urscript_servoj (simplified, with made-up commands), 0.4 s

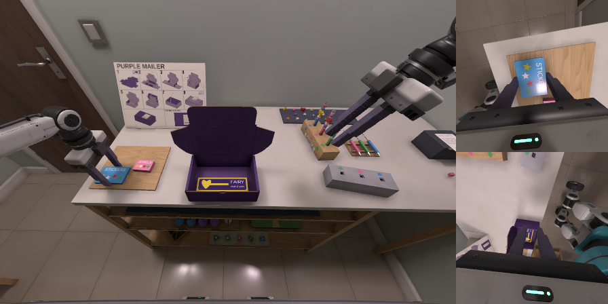R joints 84 63 -65 95 110 -96 -55, 460 -275 1040, 0 43 -90, -100 0 0, 29. L joints 72 59 -85 73 84 -77 -78, 506 447 803, 0 1 -100, 100 -3 0, 74. Torso joints 359. Base. Head 0 48. Camera 149 0 1326, 67 0 -74, 0 -100 0
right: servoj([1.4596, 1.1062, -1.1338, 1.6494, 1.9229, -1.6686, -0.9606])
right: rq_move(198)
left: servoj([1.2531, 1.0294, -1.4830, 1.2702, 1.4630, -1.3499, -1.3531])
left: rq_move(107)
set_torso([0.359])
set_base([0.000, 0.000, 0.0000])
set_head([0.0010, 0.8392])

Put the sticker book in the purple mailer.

right: servoj([1.4602, 1.1050, -1.1339, 1.6475, 1.9228, -1.6695, -0.9609])
left: servoj([1.3824, 1.0642, -1.4823, 1.4021, 1.4886, -1.4847, -1.2617])
left: rq_move(130)
set_head([-0.0011, 0.8381])
